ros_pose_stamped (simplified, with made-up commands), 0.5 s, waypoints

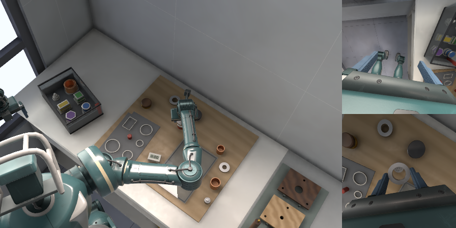R 140 -664 896, 23 -16 -96, -51 -86 2, 58. L 463 -41 1028, 0 0 -100, 0 -100 0, 110. Base. Camera -497 -93 2386, 40 -31 -86, -58 -81 3
right_pose: {position: {x: 0.1396, y: -0.6638, z: 0.8959}, orientation: {x: 0.956, y: -0.257, z: 0.134, w: 0.049}}
right_gripper: {position: 0.0577}
left_pose: {position: {x: 0.4629, y: -0.0415, z: 1.0277}, orientation: {x: -1.000, y: 0.000, z: 0.000, w: 0.000}}
left_gripper: {position: 0.1100}
base: {forward: 0.0000, left: 0.0000, turn_left: 0.000}

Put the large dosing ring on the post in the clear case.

right_pose: {position: {x: 0.2894, y: -0.5402, z: 0.9159}, orientation: {x: 0.992, y: -0.051, z: 0.116, w: 0.013}}
right_gripper: {position: 0.0540}
left_pose: {position: {x: 0.4629, y: -0.0415, z: 1.0279}, orientation: {x: -1.000, y: 0.000, z: 0.000, w: 0.000}}
base: {forward: 0.0000, left: 0.0002, turn_left: 0.000}
